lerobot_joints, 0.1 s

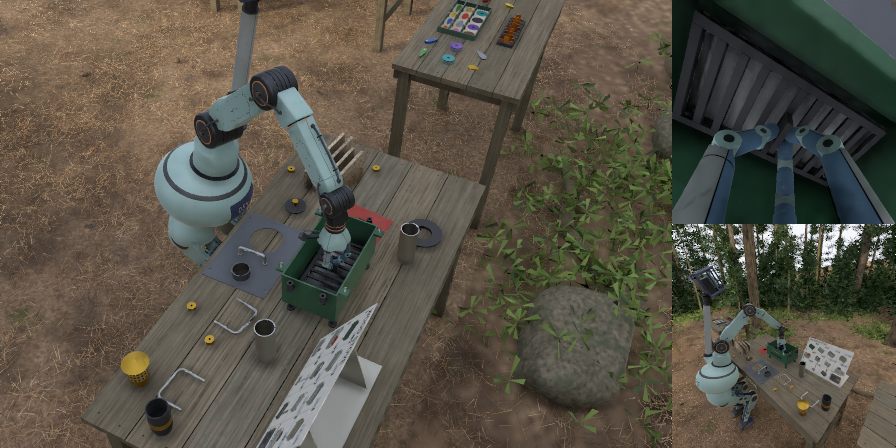R joints 23 28 94 5 48 -116, 464 -203 107, 0 -1 -100, -1 100 -1, 6, tips 0 -15 146, 6 6 147, -7 6 145. Torso joints 167. Base. Camera 952 -1382 1575, -27 65 -71, 91 42 5
{"j1.pos": 22.5, "j2.pos": 27.8, "j3.pos": 94.4, "j4.pos": 4.7, "j5.pos": 47.6, "j6.pos": -116.1, "grip.pos": 4, "thumb_x.pos": 0.0, "thumb_y.pos": -15.4, "thumb_z.pos": 146.4, "index_x.pos": 5.7, "index_y.pos": 6.0, "index_z.pos": 146.7, "middle_x.pos": -7.0, "middle_y.pos": 5.9, "middle_z.pos": 145.4, "t1.pos": 167.1, "forward.pos": 0.0, "left.pos": 0.0, "turn_left.pos": 0.0}

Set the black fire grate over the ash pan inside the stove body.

{"j1.pos": 22.5, "j2.pos": 27.9, "j3.pos": 94.4, "j4.pos": 4.6, "j5.pos": 47.6, "j6.pos": -116.1, "grip.pos": 14, "thumb_x.pos": 0.0, "thumb_y.pos": -25.4, "thumb_z.pos": 145.4, "index_x.pos": 17.7, "index_y.pos": 12.0, "index_z.pos": 145.7, "middle_x.pos": -17.0, "middle_y.pos": 10.9, "middle_z.pos": 145.4, "t1.pos": 167.1, "forward.pos": 0.0, "left.pos": -0.2, "turn_left.pos": 0.0}
